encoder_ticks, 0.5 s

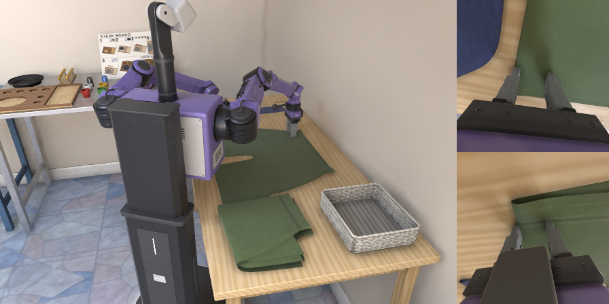R joints 105 -6 -34 52 60 -74 59, 644 -342 16, 0 0 -100, -89 -46 0, 45. L joints 104 10 55 72 94 76 -32, 567 45 17, 0 0 -100, -89 -46 0, 45. Torso joints 667. Base. Camera -990 -527 815, 83 26 -49, 29 -96 -2
3248,1977,1661,2639,2731,1202,2716,45,3232,2158,2671,2865,3120,2916,1680,45,667,0,0,2048

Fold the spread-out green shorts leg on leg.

3238,1980,1662,2629,2729,1204,2718,45,3223,2154,2669,2857,3119,2912,1679,45,667,0,0,2048
